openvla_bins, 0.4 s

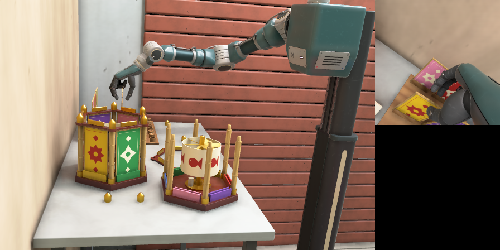R -265 -115 1518, -15 95 27, -97 -10 -20, 26, tips 15 26 124, 24 67 126, 6 67 125, -10 40 66, -22 39 59. Base. Camera 514, 7 -96 -28

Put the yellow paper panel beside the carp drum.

127 144 133 128 128 128 38 128 133 128 128 123 128 128 123 128 128 128 128 128 128 128 128 128 128
